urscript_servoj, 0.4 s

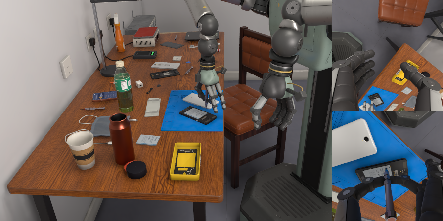R joints 113 35 -122 129 -63 0 78, 416 -156 65, 6 2 -100, -19 98 0, 5, tips 0 -13 129, 23 81 144, 0 10 131, -23 81 144. L joints 139 55 -126 125 -76 15 -26, 472 291 216, 18 0 -98, 98 -2 18, 52, tips 0 36 145, 23 -34 146, 0 -34 146, -23 -34 146. Torso joints 629. Base. Camera 1056 971 770, -33 -80 -49, -90 42 -8
servoj([1.9717, 0.6128, -2.1305, 2.2531, -1.1046, -0.0080, 1.3666]) # right
rq_move(245) # right
set_thumb([0.000, -0.013, 0.129]) # right
set_index([0.023, 0.081, 0.144]) # right
set_middle([0.000, 0.010, 0.131]) # right
set_ring([-0.023, 0.081, 0.144]) # right
servoj([2.4286, 0.9638, -2.2020, 2.1859, -1.3182, 0.2620, -0.4494]) # left
rq_move(149) # left
set_thumb([0.000, 0.036, 0.145]) # left
set_index([0.023, -0.034, 0.146]) # left
set_middle([0.000, -0.034, 0.146]) # left
set_ring([-0.023, -0.034, 0.146]) # left
set_torso([0.629])
set_base([0.000, 0.000, 0.0000])

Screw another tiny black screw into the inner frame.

servoj([2.0112, 0.6486, -2.1860, 2.2475, -1.0256, 0.0476, 0.3483]) # right
rq_move(255) # right
set_thumb([0.000, 0.009, 0.111]) # right
set_index([0.023, 0.082, 0.144]) # right
set_middle([0.000, -0.023, 0.099]) # right
set_ring([-0.023, 0.082, 0.144]) # right
set_middle([0.000, -0.034, 0.147]) # left
set_ring([-0.023, -0.034, 0.147]) # left
set_base([0.000, 0.000, 0.0001])
